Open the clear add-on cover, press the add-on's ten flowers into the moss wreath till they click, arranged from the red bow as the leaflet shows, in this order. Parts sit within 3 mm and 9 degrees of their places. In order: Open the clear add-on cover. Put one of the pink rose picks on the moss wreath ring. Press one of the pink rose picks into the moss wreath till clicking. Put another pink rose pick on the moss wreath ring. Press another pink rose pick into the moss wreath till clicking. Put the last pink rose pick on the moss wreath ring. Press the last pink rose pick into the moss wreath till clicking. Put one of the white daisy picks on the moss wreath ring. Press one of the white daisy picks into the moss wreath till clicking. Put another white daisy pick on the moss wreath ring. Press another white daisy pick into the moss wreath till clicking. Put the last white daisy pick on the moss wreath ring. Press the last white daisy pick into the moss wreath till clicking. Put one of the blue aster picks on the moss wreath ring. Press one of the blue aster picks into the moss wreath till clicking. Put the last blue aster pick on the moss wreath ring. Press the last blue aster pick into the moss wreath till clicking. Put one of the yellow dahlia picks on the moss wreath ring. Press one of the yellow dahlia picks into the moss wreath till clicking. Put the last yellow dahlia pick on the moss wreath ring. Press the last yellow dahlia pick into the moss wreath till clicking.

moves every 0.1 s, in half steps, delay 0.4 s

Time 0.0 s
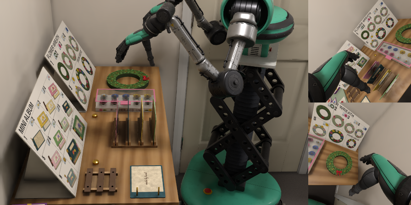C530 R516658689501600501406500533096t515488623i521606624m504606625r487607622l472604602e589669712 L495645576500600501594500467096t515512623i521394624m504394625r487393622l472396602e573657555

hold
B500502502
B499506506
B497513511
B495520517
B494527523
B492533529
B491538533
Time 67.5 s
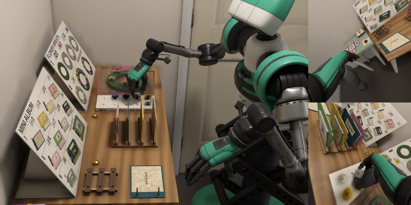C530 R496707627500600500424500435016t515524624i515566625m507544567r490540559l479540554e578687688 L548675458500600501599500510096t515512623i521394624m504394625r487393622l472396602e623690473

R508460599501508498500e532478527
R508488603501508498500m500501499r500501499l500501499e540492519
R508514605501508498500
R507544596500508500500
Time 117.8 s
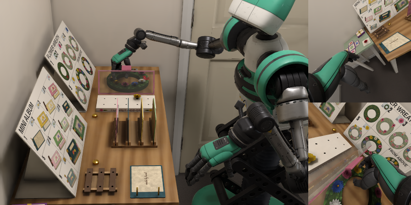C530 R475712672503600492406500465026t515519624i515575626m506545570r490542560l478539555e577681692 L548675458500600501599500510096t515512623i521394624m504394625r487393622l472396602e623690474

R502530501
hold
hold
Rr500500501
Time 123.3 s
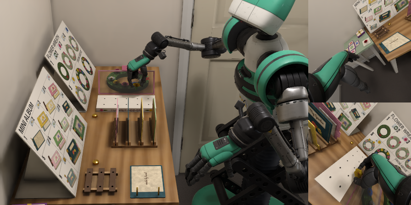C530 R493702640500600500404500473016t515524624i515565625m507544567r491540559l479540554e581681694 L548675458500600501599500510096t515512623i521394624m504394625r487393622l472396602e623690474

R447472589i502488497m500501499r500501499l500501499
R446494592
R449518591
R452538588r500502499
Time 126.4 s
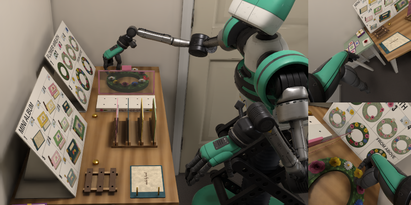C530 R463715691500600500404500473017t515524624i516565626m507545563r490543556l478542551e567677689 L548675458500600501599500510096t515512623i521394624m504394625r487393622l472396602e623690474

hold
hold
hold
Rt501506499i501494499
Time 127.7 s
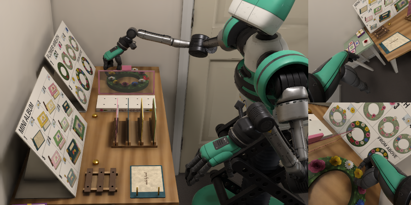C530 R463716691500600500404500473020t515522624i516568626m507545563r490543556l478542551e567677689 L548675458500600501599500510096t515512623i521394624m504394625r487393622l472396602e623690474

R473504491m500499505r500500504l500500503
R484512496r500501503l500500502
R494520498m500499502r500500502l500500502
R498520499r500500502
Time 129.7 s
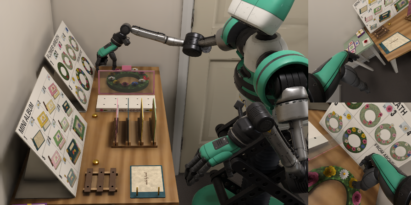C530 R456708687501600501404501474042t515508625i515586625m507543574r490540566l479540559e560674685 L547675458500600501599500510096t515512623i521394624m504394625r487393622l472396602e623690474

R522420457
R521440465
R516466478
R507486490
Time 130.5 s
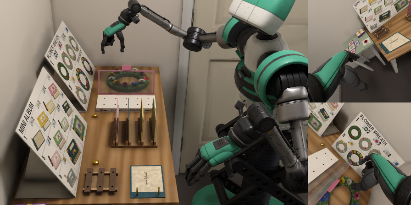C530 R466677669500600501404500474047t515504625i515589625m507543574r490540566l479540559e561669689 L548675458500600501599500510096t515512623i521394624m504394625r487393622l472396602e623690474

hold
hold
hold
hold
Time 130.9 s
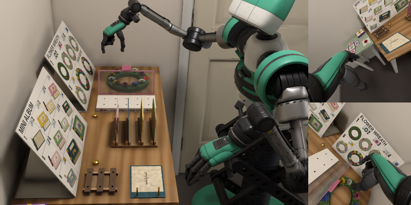C530 R466676669500600500404501474047t515504625i515589625m507543574r490540566l479540559e561669688 L548675458500600501599500510096t515512623i521394624m504394625r487393622l472396602e623690474

hold
hold
hold
hold
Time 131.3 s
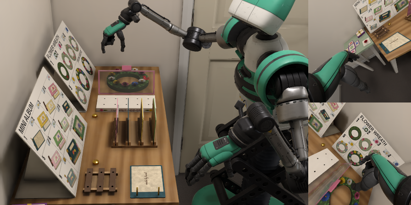C530 R466676669500600500404501474047t515504625i515589625m507543574r490540566l479540559e561669688 L548675458500600501599500510096t515512623i521394624m504394625r487393622l472396602e623690474

hold
hold
hold
hold
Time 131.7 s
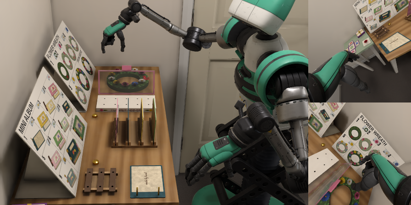C530 R466676669501600500404501474047t515504625i515589625m507543574r490540566l479540559e561669688 L548675458500600501599500510096t515512623i521394624m504394625r487393622l472396602e623690474

done
